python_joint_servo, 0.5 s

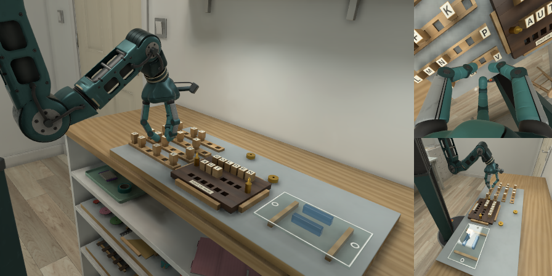R joints 43 4 124 14 -95 147, 336 -233 99, -10 -13 -99, -99 13 9, 25, tips 0 -21 153, 18 10 152, -18 11 153. Torso joints 752. Base. Camera -396 -437 402, 92 11 -37, 14 -99 6
arm.servo_j([0.745, 0.067, 2.170, 0.244, -1.652, 2.560])
arm.gripper.move(0.025)
arm.move_thumb(0.000, -0.021, 0.153)
arm.move_index(0.018, 0.010, 0.152)
arm.move_middle(-0.018, 0.011, 0.153)
torso.move(0.752)
base.move(0.000, 0.000, 0.000)

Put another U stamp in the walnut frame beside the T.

arm.servo_j([0.633, 0.020, 2.145, 0.187, -1.566, 2.620])
